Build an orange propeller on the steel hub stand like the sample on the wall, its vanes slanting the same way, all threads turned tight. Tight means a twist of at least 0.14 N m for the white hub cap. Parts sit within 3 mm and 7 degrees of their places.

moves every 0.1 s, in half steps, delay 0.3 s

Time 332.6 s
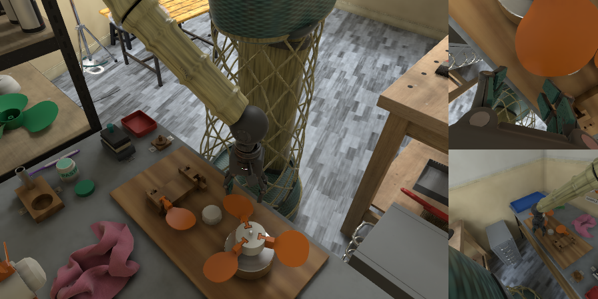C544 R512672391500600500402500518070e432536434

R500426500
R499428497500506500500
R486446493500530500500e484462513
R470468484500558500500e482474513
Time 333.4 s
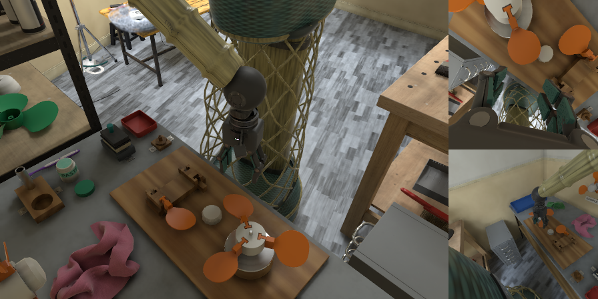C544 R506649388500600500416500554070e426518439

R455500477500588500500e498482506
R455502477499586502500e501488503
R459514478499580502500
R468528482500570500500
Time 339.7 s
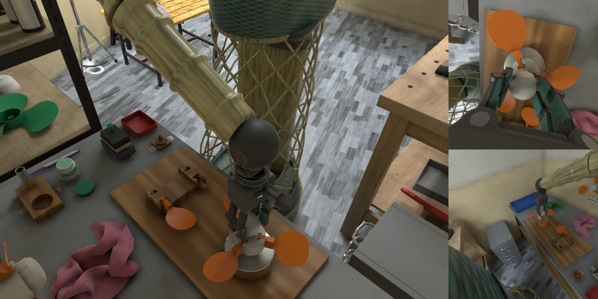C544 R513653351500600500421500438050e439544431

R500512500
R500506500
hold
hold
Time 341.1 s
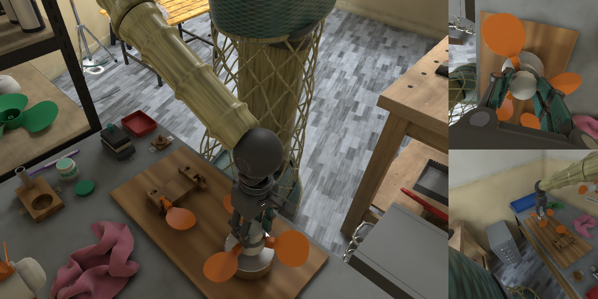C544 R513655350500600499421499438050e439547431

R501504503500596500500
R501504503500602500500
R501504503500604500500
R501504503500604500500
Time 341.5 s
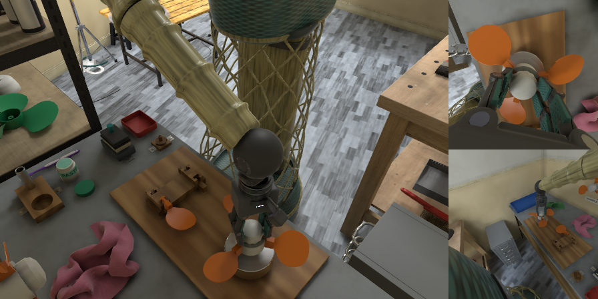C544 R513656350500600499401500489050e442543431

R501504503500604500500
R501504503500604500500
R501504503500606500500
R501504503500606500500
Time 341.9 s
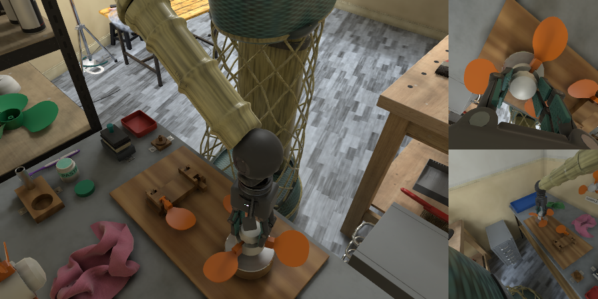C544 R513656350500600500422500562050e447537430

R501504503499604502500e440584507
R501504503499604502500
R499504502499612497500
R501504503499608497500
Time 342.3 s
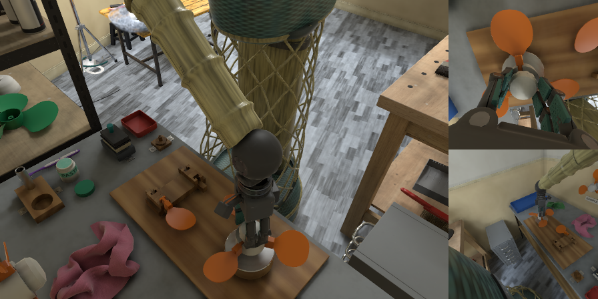C544 R513656350498600500486500599050e446537430

R504504501500604500500
R501504503499604502500e461562507
R501504503499604502500
R501504503501606498500
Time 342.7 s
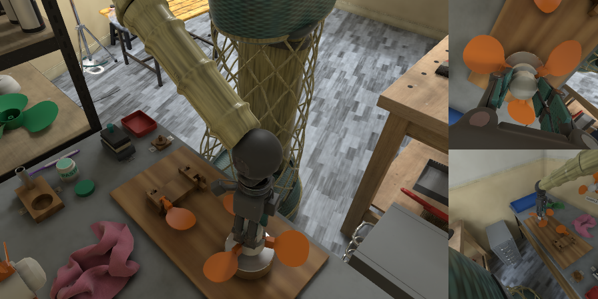C544 R513656351500600500563500578050e445538430

R503504503501606498500
R503504503500604500500
R503504503500604500500
R501504503500604500500
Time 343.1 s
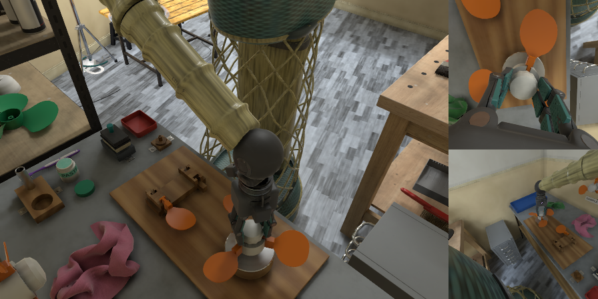C544 R513656351500600500599500511050e442543431

R503504503500604500500
R503504503499604502500
R503504503499604502500e443584509
R503504503500604500500
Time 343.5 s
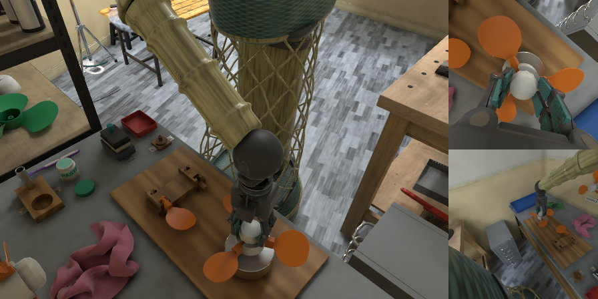C544 R513656351500600500578500438050e447536430

R501504503499614497500
R503504503499612497500
R505504504498600499500
R505504504498570499500
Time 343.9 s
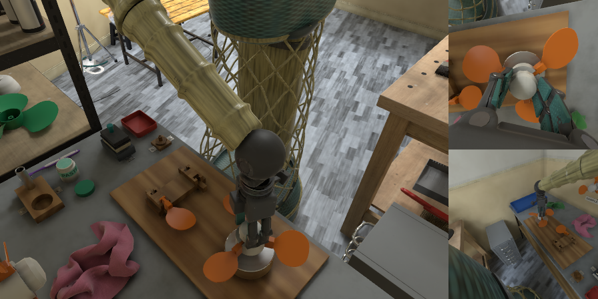C544 R513656350500600500512500401050e442544430

R503504503500540500500
R503504503500524500500
R503504503499522502500
R503504503499522502500
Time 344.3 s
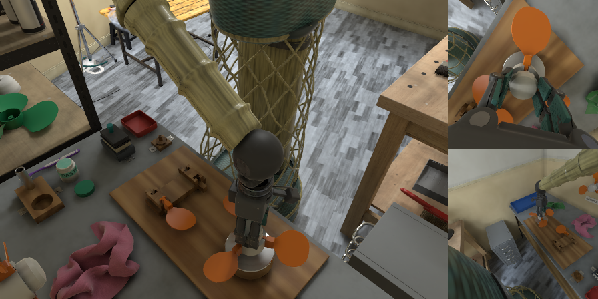C544 R513656350500600501459501409050e445540430

R503504503500522500500
R505504504500522500500e461562507
R507504503497522501500e525476496
R507502503499520497500e583404490
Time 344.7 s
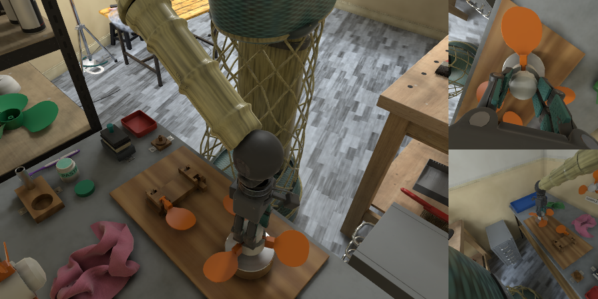C544 R513656350500600501444501417050e446538430

R509502504500524500500e610400492
R507500498500500500500e497500501
R504500500
R501500498e489510500
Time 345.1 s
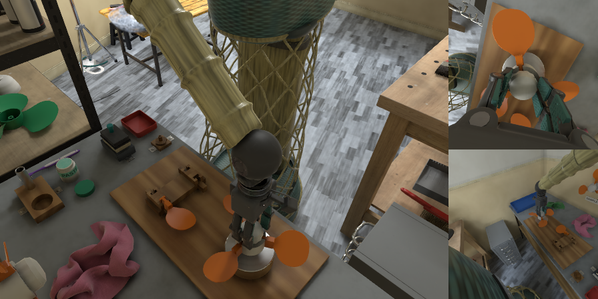C544 R513656351500600500431500427050e457528429

R506500500e510496497
R507500498e491508501
Re491508501
R504500500
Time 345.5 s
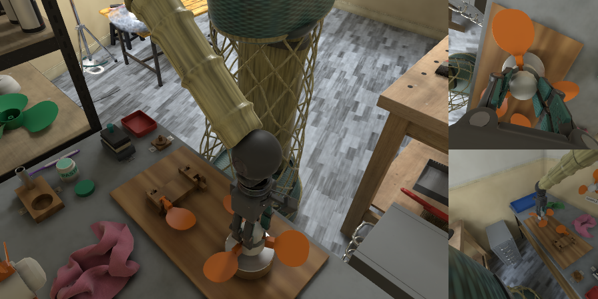C544 R513656350501600500435500424050e452531429

R504500500500500500515
R504500500500500500500
R504500500
hold
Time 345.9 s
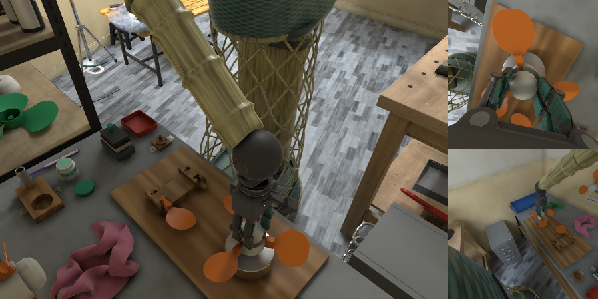C544 R513656350500600500435500424051e452532429

hold
R500498500500482500500
R502500501500456500500e487512501
R502500501500430500500
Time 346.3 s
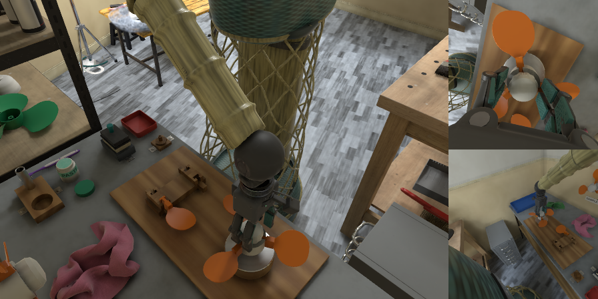C544 R514656350500600500435500424065e452532429

R499500502500408500500e475524504
R497500501500398500500
R500500500500396500500e480524503
R500500500500398500500
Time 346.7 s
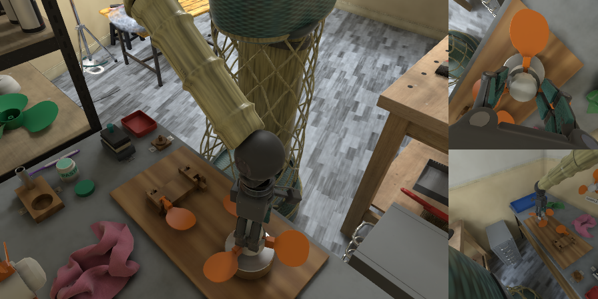C544 R514656350500600500479500402065e448536430

R500500500500398500500e485524501
R502500501500398500500e473542505
R504502501501396498500
R500500500500394500500
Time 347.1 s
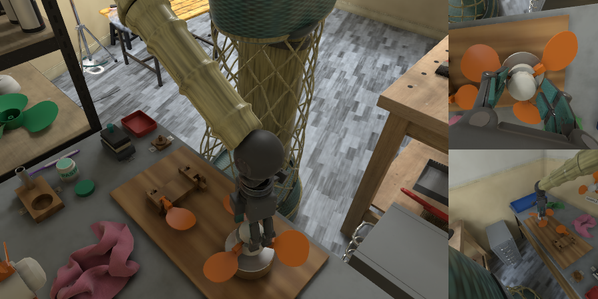C544 R514656350500600500555500416065e444541430

R500498500500396500500
R502500501500398500500
R500500500500398500500
R498500499500398500500
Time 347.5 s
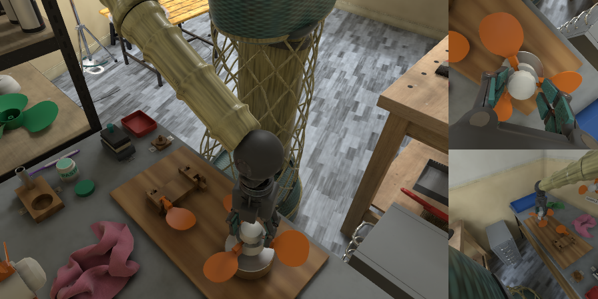C544 R514656350500600500598500480065e441545431

R500500500500398500500
R502498501500398500500
R502498501500398500500
R500500500500400500500
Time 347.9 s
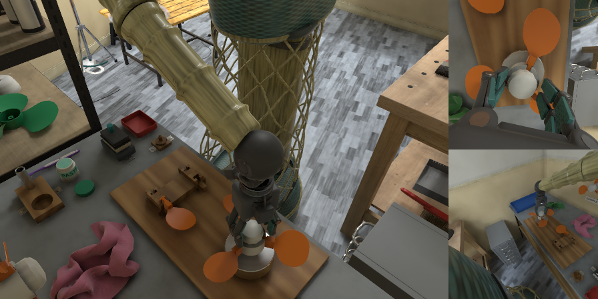C544 R514656350500600500584500555065e441546431

R499500502500400500500
R500500500500398500500
R500498500500398500500
R500498500500400500500
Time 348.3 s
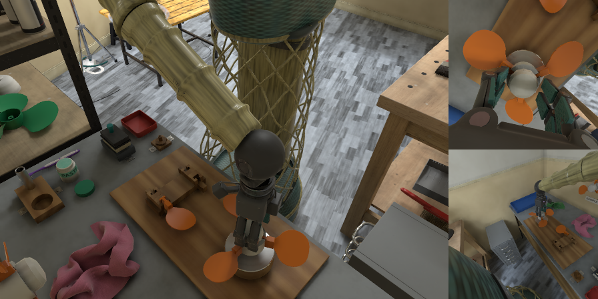C544 R514656350500600500522500598065e440547431

R500500500500410500500
R500502500500428500500
R500500500500456500500
hold
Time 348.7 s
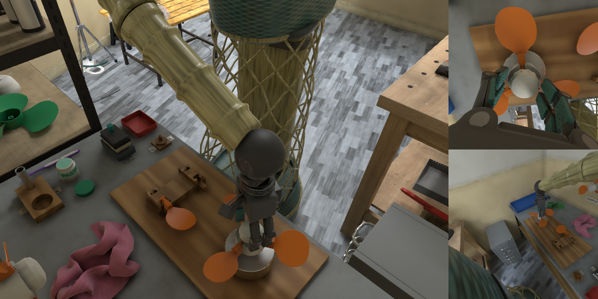C544 R514656350500600500450500587065e440547431

hold
R497498501
R493498502502500501482
hold
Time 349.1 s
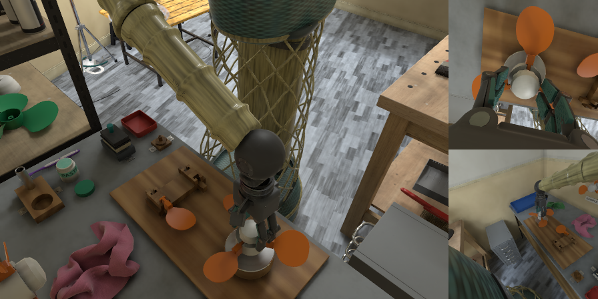C544 R514656350500600500434500575065e440547431

hold
R499500502500500500492
R499500502500504500500
R500500500500526500500
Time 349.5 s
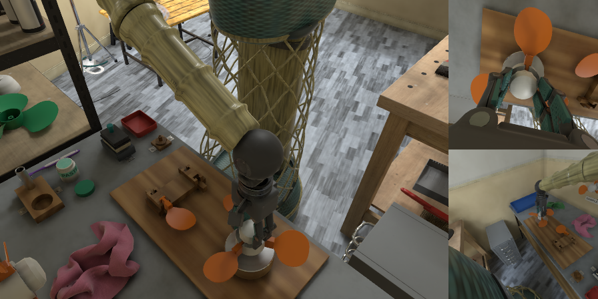C544 R513655350500600500434500575052e440547431

R500500500500552500500e502494501
R500500500500576500500
R500500500500592500500e507486498
R500500500499600502500
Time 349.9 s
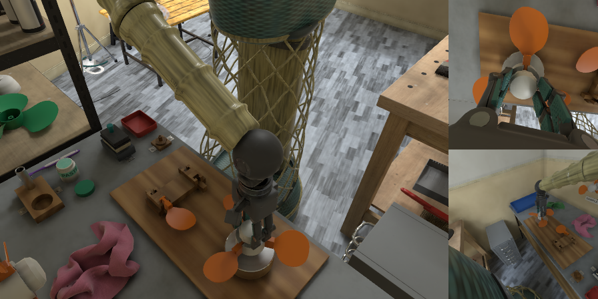C544 R513656350500600500451500587051e440546431

R500500500499602502500e511482498
R500500500499602502500
R500500500499602502500e513480499
R500500500499600502500
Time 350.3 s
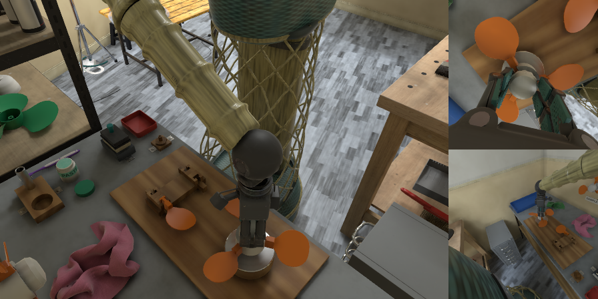C544 R513656350500600500522500598051e442543431

R500500500499600502500e516480497
R500500500499602502500
R500500500499602502500e518478498
R500500500499600502500
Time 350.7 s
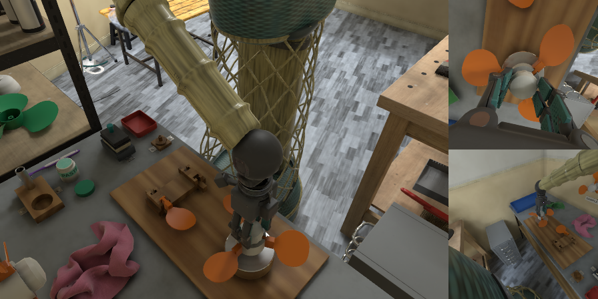C544 R513656350500600501583499555051e445539430

R500500500499600502500
R498500499499602502500e524474498
R500498500499602502500
R498498499499602502500e529474498
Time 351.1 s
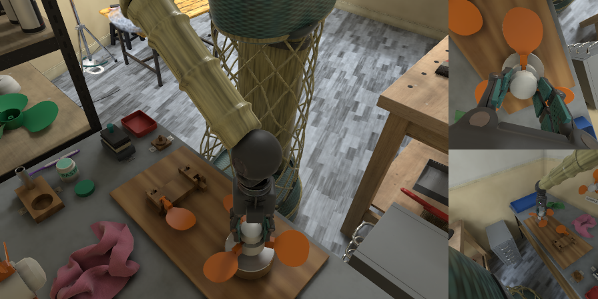C544 R513656351501600500598499481051e450533430

R498498499501600503500
R498498499501600503500e536478496
R498498499501600503500
R498498499501596503500e535480498
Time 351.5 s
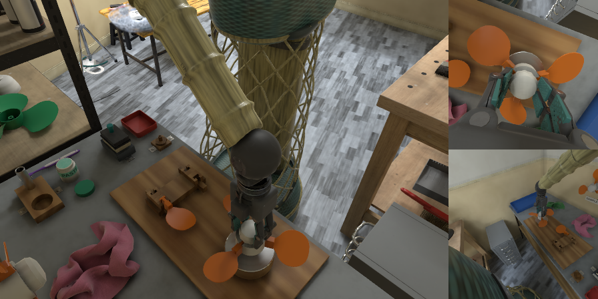C544 R513656351501600500557499418051e455528429

R498498499501590503500e515492499
R498498499501580503500e492508499
R498498499499568502504e490510498
R498498499500544500500
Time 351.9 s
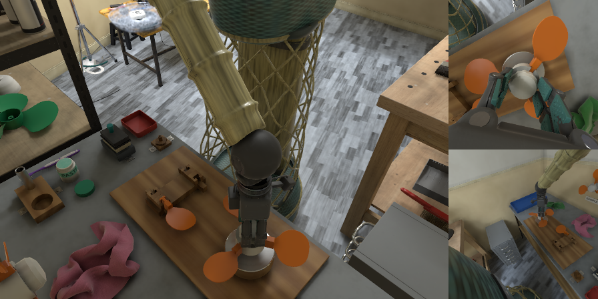C544 R513656351501600500488500401051e461524429

R498498499500518500500
hold
hold
hold
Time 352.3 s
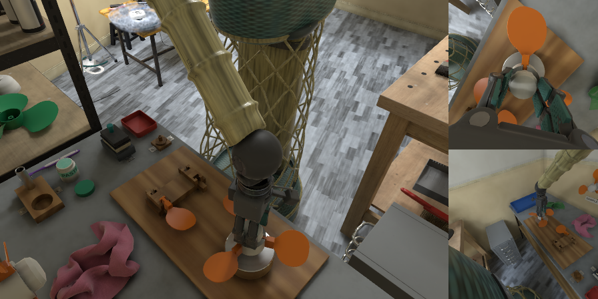C544 R513656351500600500455500410051e460525429

hold
R498498499500500500514
hold
hold
hold
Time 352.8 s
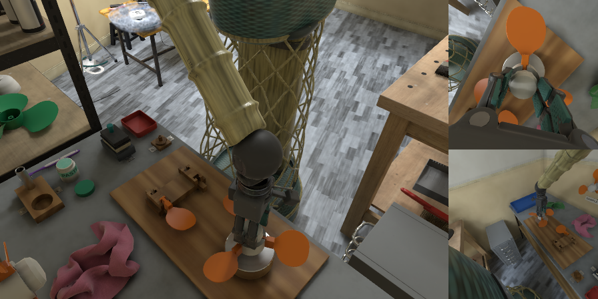C544 R513656351500600500455500411052e460525429

R502500501500492500500
R502500501500468500500
R502500501500442500500e470524500
R499500502500420500500e451542499
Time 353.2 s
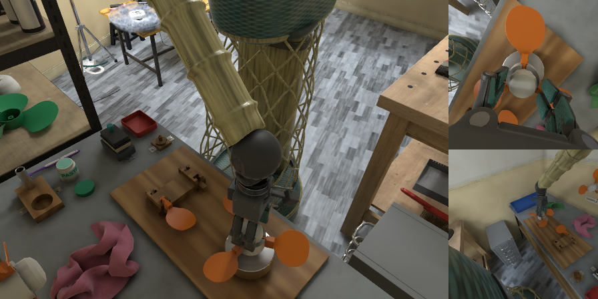C544 R513656350500600500457500410066e459525429

R497502501500404500500
R500502500500398500500e470532501
R504500501500398500500
R500500500501398498500e476526502
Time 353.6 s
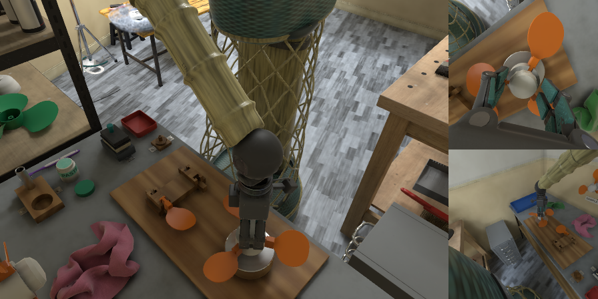C544 R512656350500600500513500401066e452531430

R500500500503398499500e477526504
R500500500500398500500e480528501
R500500500500398500500
R502500501500398500500e487522501
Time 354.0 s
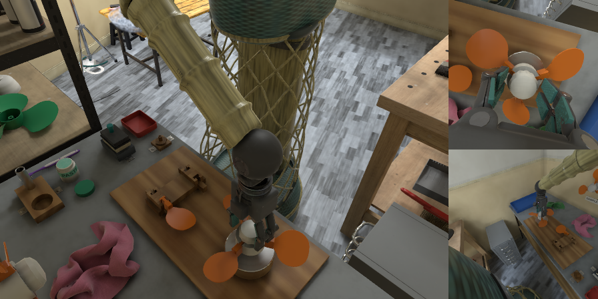C544 R513656350500600500579500439066e446537430

R502500501500398500500
R499502502501398498500e487522501
R500500500501398498500e483520504
R500500500500398500500e485518505
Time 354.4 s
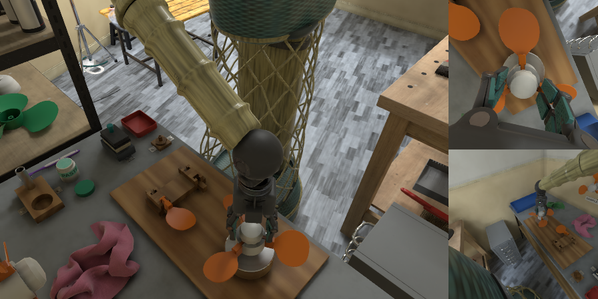C544 R513656351500600500599500512066e443542430

R502500501500398500500
R501502503500398500500e489518502
R500498500500398500500
R500500500501398498500
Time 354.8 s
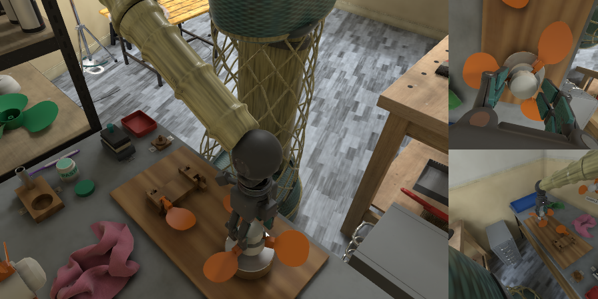C544 R513656351500600501562499578066e441546431

R500500500501398498500
R500500500500398500500
R500500500500402500500
R500500500500418500500
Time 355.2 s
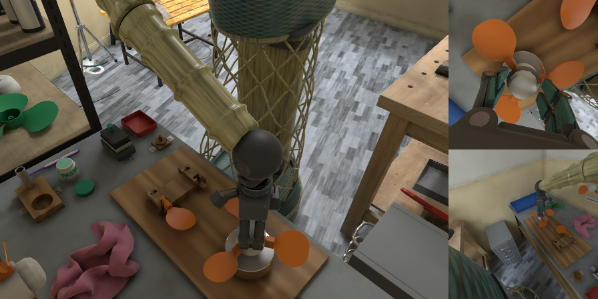C544 R513656350500600501489500599066e439548431

R500500500500440500500
R500498500500470500500e485528505
hold
hold
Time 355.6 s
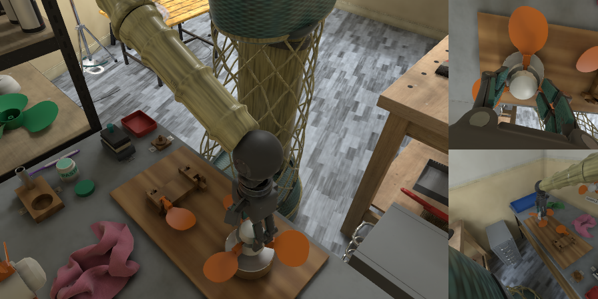C544 R513656350500600500434500575066e439548431

R502500501
R504500501500500500500
R502500501500500500481
hold
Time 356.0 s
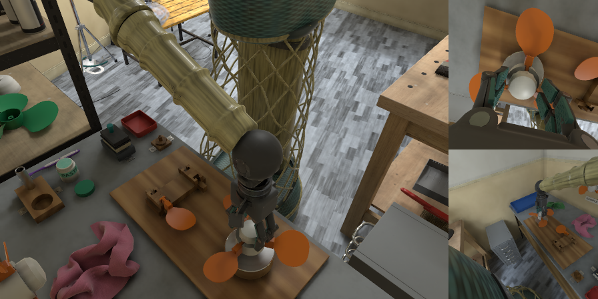C544 R513656350500600500431500573066e438552432

hold
hold
hold
R500500500500518500494
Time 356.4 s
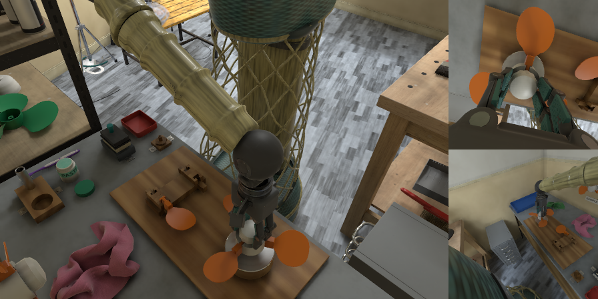C544 R513656350500600500431500573051e438552432

R500500500500544500500
R500500500500570500500e499492502
R500500500500590500500
R500500500500600500500e502488501
R500500500499602502500
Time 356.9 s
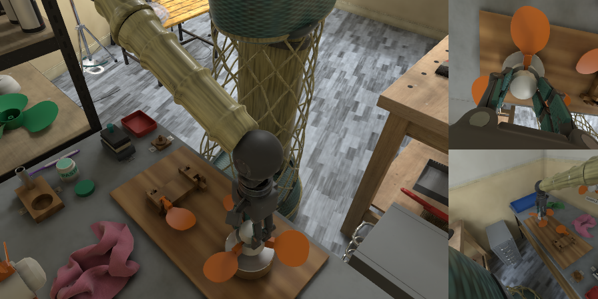C544 R513656350500600500449500586050e438551432

R500500500499602502500e507484498
R500500500499602502500e503486499
R500500500499602502500
R500498500499602502500e509480499
